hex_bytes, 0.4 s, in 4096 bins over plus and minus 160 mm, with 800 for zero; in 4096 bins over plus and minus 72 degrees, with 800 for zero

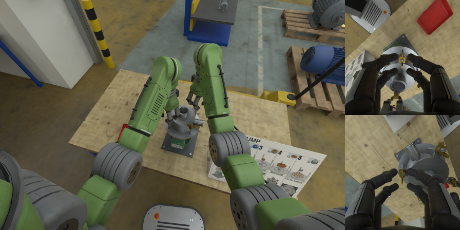R 118 593 469, 0 100 0, -76 0 -65, 18, tips 18 -17 147, 18 17 147, -18 17 146, -18 -17 146. L -19 593 397, 0 100 -1, -58 0 82, 18, tips 18 17 146, 18 -17 147, -18 -17 147, -18 17 147. Base. Head 6 56. Camera 1648, 0 83 56, 100 0 0

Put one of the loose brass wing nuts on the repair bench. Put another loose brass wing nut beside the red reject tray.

8008008D77FF8007F6EE880084D7FF8007B58098007CC8018008398017FE8008D47F67F87E9EB48007C97FD8008447FF8008378028007B47FF800800800800800
